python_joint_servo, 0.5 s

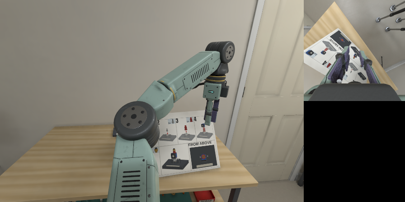R joints -3 119 76 60 69 115 -114, 701 -297 1120, 0 0 -100, -75 66 0, 28. Torso joints 602. Base. Camera 248 -12 1372, 93 -12 -34, -13 -99 0
arm.servo_j([-0.053, 2.075, 1.325, 1.052, 1.212, 2.006, -1.997])
arm.gripper.move(0.028)
torso.move(0.602)
base.move(0.000, 0.000, 0.000)

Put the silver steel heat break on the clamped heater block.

arm.servo_j([-0.052, 2.073, 1.327, 1.048, 1.213, 2.007, -1.993])
base.move(0.032, 0.002, 0.000)
